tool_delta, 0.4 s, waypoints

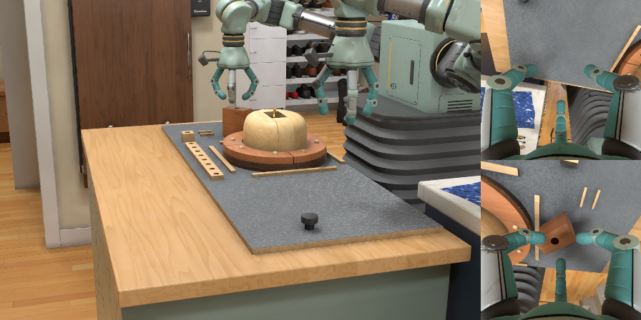R -20 360 1838, 0 100 0, 9 0 100, 52, tips 0 -34 135, 29 17 135, -29 17 135. L 210 280 1307, 0 100 0, -85 0 52, 82, tips 0 49 146, 42 -24 147, -43 -25 146. Base. Camera 479, 0 28 96, 100 0 0

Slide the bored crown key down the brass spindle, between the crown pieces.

R500499525500500499501t500500500i500501500m501500500 L500500500500500500501t500501500i499500500m500500500 B500500500
